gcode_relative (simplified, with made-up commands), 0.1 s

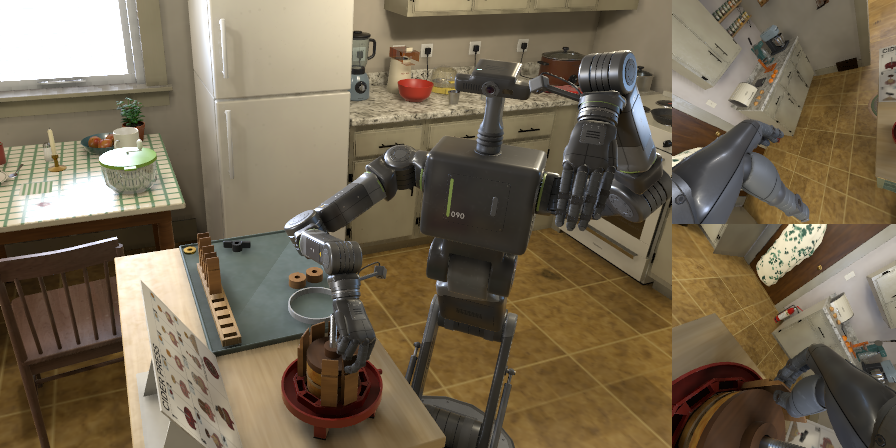R 588 -129 174, 22 -15 -96, 57 82 0, 3, tips 15 37 124, 23 54 126, 6 55 125, -10 43 56, -22 42 51. L 531 215 590, 0 0 -100, -100 0 0, 96, tips 15 12 123, 21 -106 124, 4 -106 125, -13 -107 122, -28 -104 102. Base. Camera 1484 210 999, -82 -35 -46, -40 91 3

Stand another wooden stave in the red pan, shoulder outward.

T1 G91 G1 X-0.1 Y0.0 Z-1.0 A0.0 B0.0 C0.0 S0.0
T1 M100 (thumb) -1.0 -10.0 4.0
T1 M100 (index) 1.0 6.0 3.0
T1 M100 (middle) 0.0 4.0 2.0
